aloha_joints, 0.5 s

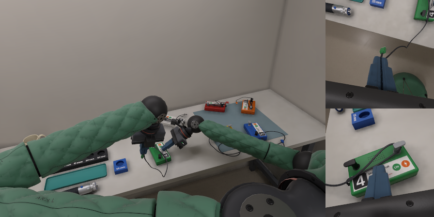R joints 39 9 -50 84 70 -58 138, 790 232 43, 7 82 -57, 100 -9 0, 0. L joints 99 72 -101 139 71 -93 -112, 558 356 274, 24 22 -95, 5 -97 -22, 1. Torso joints 737. Camera -66 406 845, 82 -18 -54, -26 -96 -8
[1.728, 1.265, -1.769, 2.427, 1.245, -1.615, -1.960, 0.01, 0.687, 0.162, -0.879, 1.464, 1.218, -1.014, 2.407, 0.00, 0.737]

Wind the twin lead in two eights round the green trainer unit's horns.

[1.726, 1.392, -1.728, 2.279, 1.242, -1.601, -2.225, 0.00, 0.688, 0.161, -0.885, 1.453, 1.214, -1.019, 2.409, 0.00, 0.736]
